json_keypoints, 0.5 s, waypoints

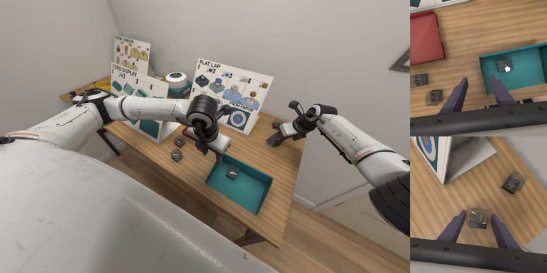R 694 -57 828, 27 25 -93, 67 -74 0, 64. L 408 157 903, 21 -3 -98, -13 -99 1, 55. Base. Head 29 49. Camera 138 38 1357, 57 32 -75, 49 -87 0
{"right": {"points": [661.9, -87.5, 939.8, 666.1, -26.5, 828.4, 722.4, -88.4, 828.0]}, "left": {"points": [383.0, 160.4, 1020.4, 403.4, 119.3, 903.3, 413.1, 193.7, 902.9]}, "base": [0.0, 0.0, 0.000], "head": [0.509, 0.854]}

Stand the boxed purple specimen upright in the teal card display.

{"right": {"points": [662.5, -87.4, 937.5, 688.1, -49.8, 825.9, 701.8, -64.8, 825.9]}, "left": {"points": [350.2, 273.8, 1018.8, 375.7, 224.6, 904.4, 393.2, 306.4, 903.7]}}
